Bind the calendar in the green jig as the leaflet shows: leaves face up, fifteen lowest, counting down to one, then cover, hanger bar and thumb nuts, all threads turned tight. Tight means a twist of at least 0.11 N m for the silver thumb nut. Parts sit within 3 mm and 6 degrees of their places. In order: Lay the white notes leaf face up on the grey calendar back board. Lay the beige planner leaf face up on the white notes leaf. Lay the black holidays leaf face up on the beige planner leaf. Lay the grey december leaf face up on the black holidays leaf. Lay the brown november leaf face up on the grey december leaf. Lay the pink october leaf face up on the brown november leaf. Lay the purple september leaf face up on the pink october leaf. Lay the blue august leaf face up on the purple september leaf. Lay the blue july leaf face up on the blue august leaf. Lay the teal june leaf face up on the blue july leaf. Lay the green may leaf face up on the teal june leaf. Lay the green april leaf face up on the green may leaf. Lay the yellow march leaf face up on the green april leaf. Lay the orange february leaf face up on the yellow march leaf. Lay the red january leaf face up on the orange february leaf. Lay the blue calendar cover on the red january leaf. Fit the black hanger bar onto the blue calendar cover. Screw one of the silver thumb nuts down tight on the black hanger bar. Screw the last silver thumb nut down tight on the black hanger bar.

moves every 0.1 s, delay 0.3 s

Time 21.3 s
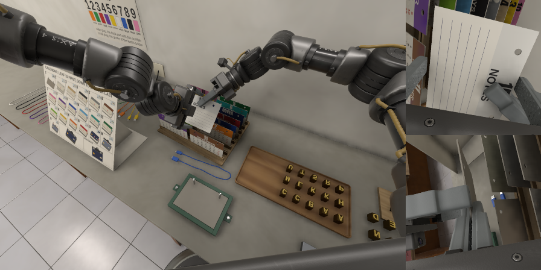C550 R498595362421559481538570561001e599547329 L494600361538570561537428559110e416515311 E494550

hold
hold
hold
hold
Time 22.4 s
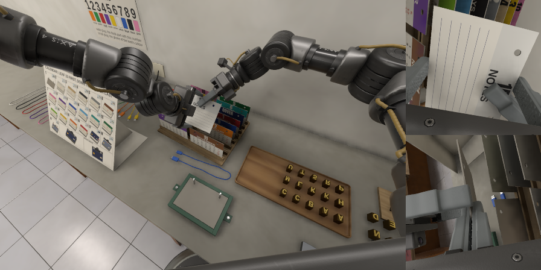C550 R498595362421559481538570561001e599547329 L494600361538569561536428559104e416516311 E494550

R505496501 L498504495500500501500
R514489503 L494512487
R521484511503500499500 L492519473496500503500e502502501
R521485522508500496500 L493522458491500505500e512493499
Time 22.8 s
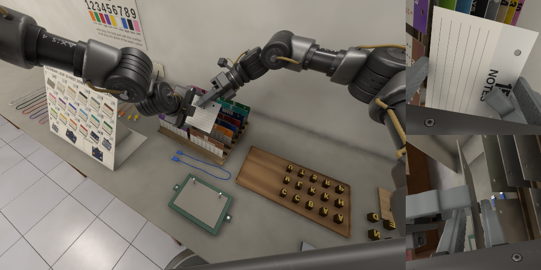C550 R498595362421559481538570561020e599547329 L494600361538569561536428559104e416516311 E494550

R513491531512501493500 L497518448487500508500
R500503533514501490500 L500515444485499509500
R490511533515501490500 L501513444483499510500
R485515535516500489500 L501512444483499511500e536481495
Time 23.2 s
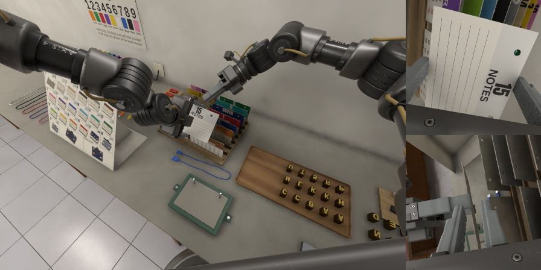C550 R505590368423563485540564565020e600540328 L492607349535575556539434564104e419514311 E494550

R485515535517501490500 L501511444483499511500e537483494
R485514535517501489500 L502511443483499511500e536487495
R486513534517501490500 L502511442483499510500e532492496
R485513534517501490500 L501511443483499510500e531495496
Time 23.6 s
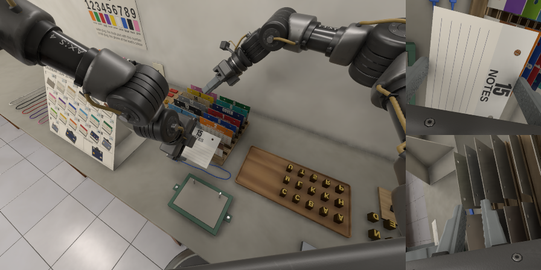C550 R502594382433574499548544576020e587535331 L492612327524589538546455577104e433507309 E494550

R486516534517501490500 L501512444483499510500e531500498
R485520534516501489500 L501514444483500510500e531507500
R488524529513501491500 L501518452485500508500e527513503
R491527519509501494500 L501521467490500506500e522519506
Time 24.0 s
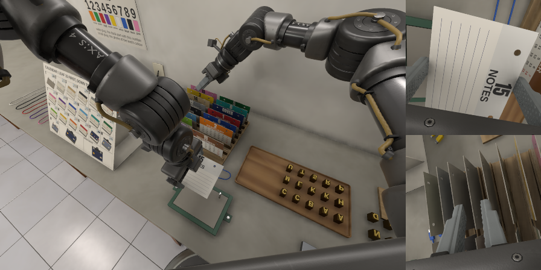C550 R496599395443580517553520583020e573534333 L492616306510598518549479585104e445505308 E494550

R496524509 L501520483495500503500e514519507
R499518503502500499500 L501515494498500501500e508514505
R500509500501500500500 L501508498
L500503500
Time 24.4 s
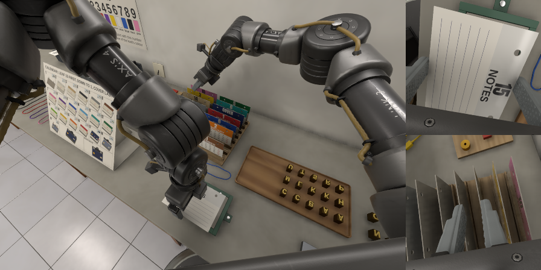C550 R493608405452582530554501584020e563539334 L493623289500600501550499587104e455511310 E494550

hold
hold
L500500500
R500502501 L501500501
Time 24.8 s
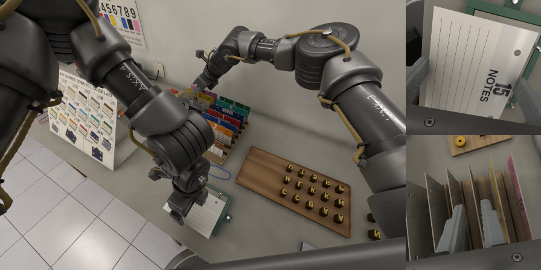C550 R492611405452582531554500584020e563540334 L493626288500600500550500587104e455513310 E494550

R501508501499500501500 L504502508
R501516502 L508504517500499500500
R500524502499500501500 L510506522
R500528501 L510506521
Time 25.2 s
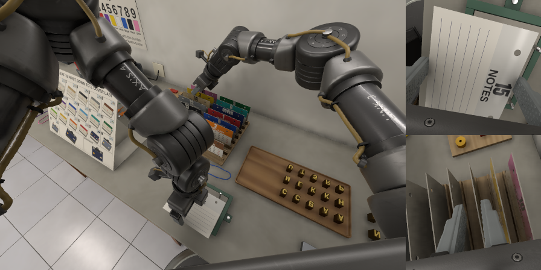C550 R492612405452582531554500584020e563541334 L493626289500600500550500587104e455513310 E494550

R500525500 L507506514
R500518500 L503506507
R499509500 L501506501
R500505499500500500480 L500507500e499510504
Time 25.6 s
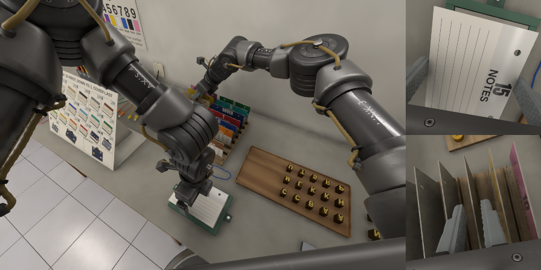C550 R493621405451582530554502584020e562548334 L497629296500600500549500587104e455516312 E494550

L500507500e497511505
R501501500 L500508500
R500501500 L500512500e498517506
L500517499e496525509
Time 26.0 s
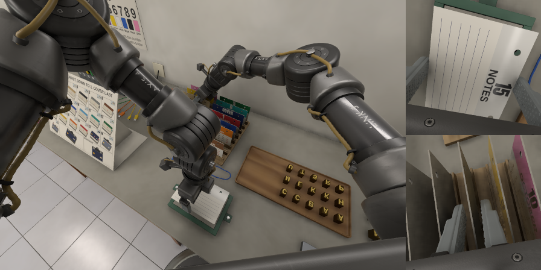C550 R493625406451582530554502584020e562550335 L497631298500600500549500587104e455520313 E494550

L500520499e497529509
L500519501e496527508
L500514500e496522506
R500499500 L500506500500500500510e497515503
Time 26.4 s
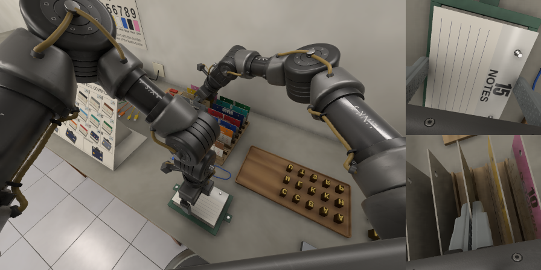C550 R493625406451582530554502584001e562550335 L497636298500600500549500587104e454528316 E494550

R500494500 L500501500e497506502
R500486500
R500472500
R500460499
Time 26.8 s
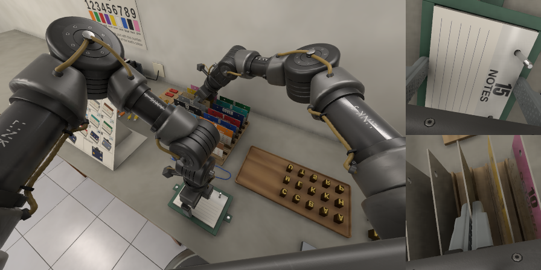C550 R493625406451582530554502584001e562549335 L497641297500600500549500587110e453535318 E494550

R499452500
R499452499 L500498500
R500453498499500500500 L500491500
R500456495498500501500 L500480501
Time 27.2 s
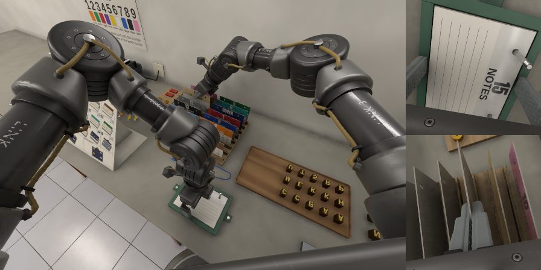C550 R493613406451582530554502584001e563541334 L497641297500600500549500587110e452535318 E494550

R502467485494500504500 L499465508503500498500
R503481475489500507500 L497456517506500496500
R505493468487499508500 L496456532512500493500
R504500467486499508500 L494462543515500492500e468468492
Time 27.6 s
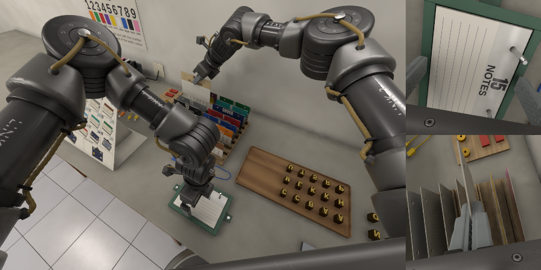C550 R493596404450582529554504584001e565531332 L497636298500600500549500587110e451529317 E494550

R504504467486499509500 L493465550517501490500e464475492
R503504467485499509500 L493466551518501490500e464479492
R504503467485499509500 L493466551518501489500e462485492
R504503466485499509500 L493466551518501489500
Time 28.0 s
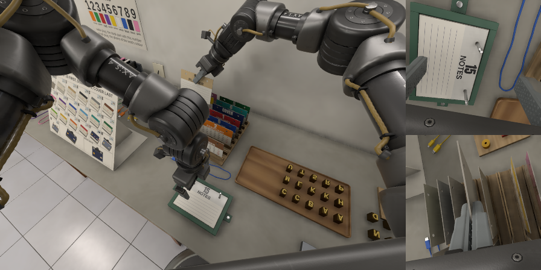C550 R494592393441580515552523582001e576532332 L495620311510598516549481585110e438516314 E494550

R504503467486499509500 L493466550518501489500
R504503467486499509500 L493466550518501490500
R504502467486499509500 L493466551518500490500
R504502468486499509500 L494468550518500490500e465508495
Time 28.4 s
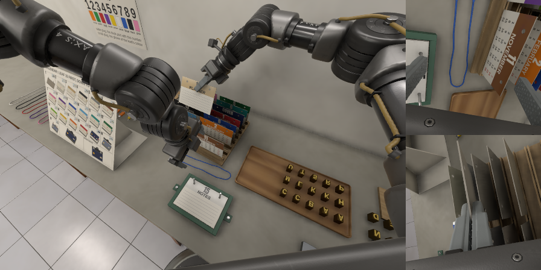C550 R496593380432573499548545575001e587538331 L493606331524589539545455577110e423512311 E494550

R504502473488499507500 L499481542514500492500e476513499
R503501480491500505500 L503497532508501495500e490516504
R502500488495500504500 L506506519e499515506
R501501492497500503500 L505506511502500499500e502510505
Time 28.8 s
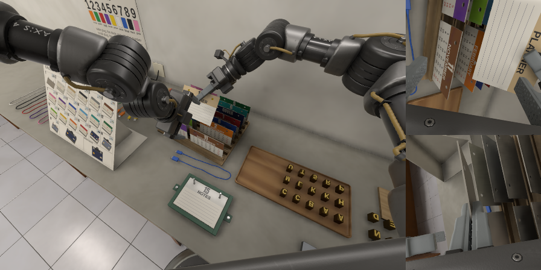C550 R497594367424564486541563566001e596545330 L490594351535574558538432563110e410515309 E494550

L503504503
R500500498499499500500 L501502500
hold
hold
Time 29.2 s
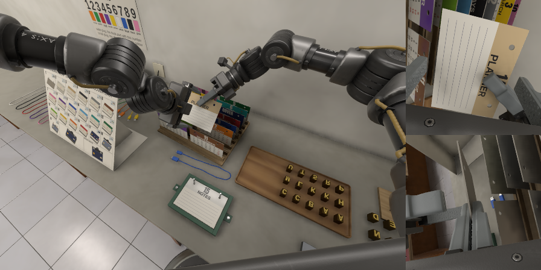C550 R498595362421559482538569561001e599548328 L492595358537570561537428559110e410519311 E494550

hold
L503504504
L506508507499500500500
L506510508
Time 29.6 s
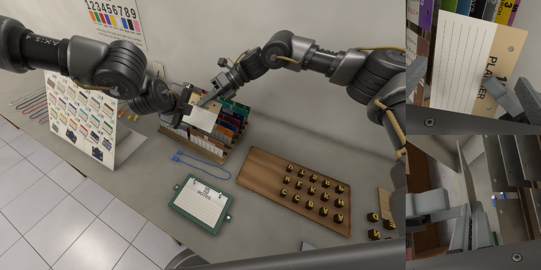C550 R498595362421559481537570561001e599548329 L492596358537569562536428559110e410520311 E494550

L504507507
L502505504
hold
L501500500
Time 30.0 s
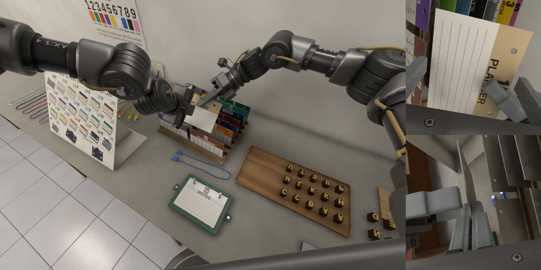C550 R498595362421559481537570561001e599548329 L494598360537570561536429560110e412523313 E494550

hold
L500500500500500500487
hold
hold
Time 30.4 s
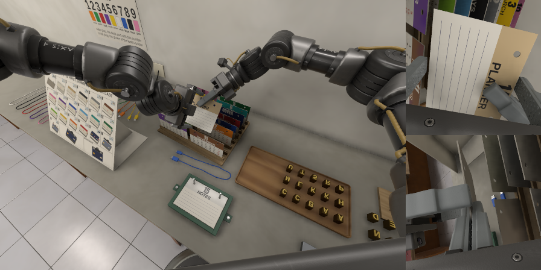C550 R498595362421559481537570561001e599548329 L495599361537570561536429560110e412523313 E494550

hold
hold
hold
R500500500500500500519
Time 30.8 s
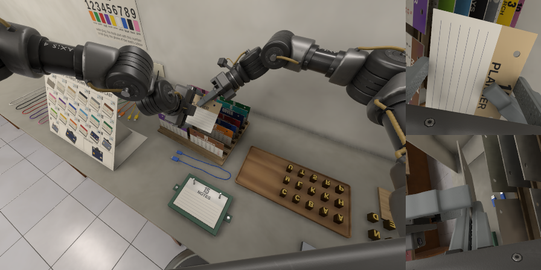C550 R498595362421559481537570561001e599548329 L495599361537570561536429560104e412523313 E494550

L500500500500500500504
hold
hold
R505496501 L498504495
R514489503 L494512487
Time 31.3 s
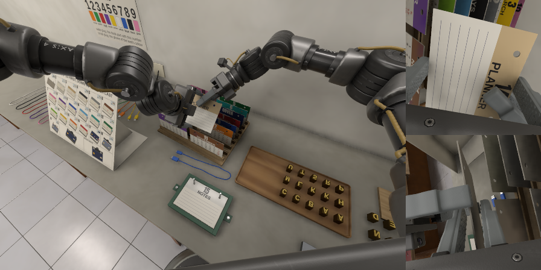C550 R498595362421559481537570561020e599548329 L494599361537570561536429560104e412523313 E494550

R520484509503501498500 L492519474496500502500
R517485517508501495500 L494520459491500505500e510493500
R507492522512500493500 L497518448487500508500e523482500
R492503522514500491500 L500515444485500510500e531479500
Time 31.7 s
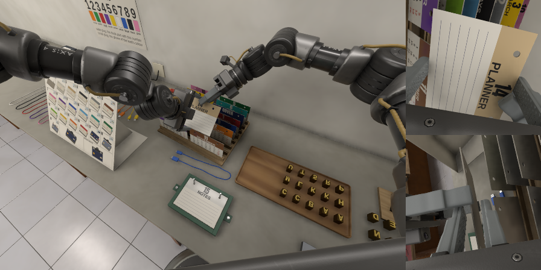C550 R502592364422560482538569562020e601546328 L493603357537571560537430561105e411525313 E494550

R482511522516501490500 L500513443483499510500e535479499
R477514522516501489500 L500513443483499510500e536481498
R477514522516501490500 L500512443483499511500
R478513522517501490500 L501511442483500511500
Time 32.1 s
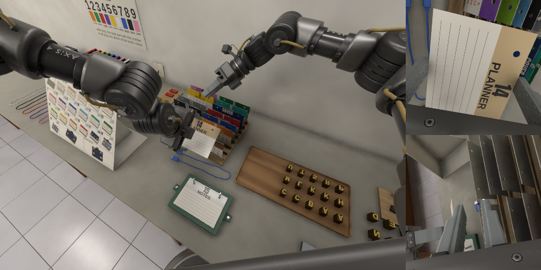C550 R501592373429570494545552572020e594539329 L492610336528585545543447573104e421518313 E494550

R479513522517501490500 L502511442483499510500
R478513522517501490500 L502511442483499510500
R477516522516501490500 L501512443483499510500e534498498
R477520522516501490500 L500515443483500510500
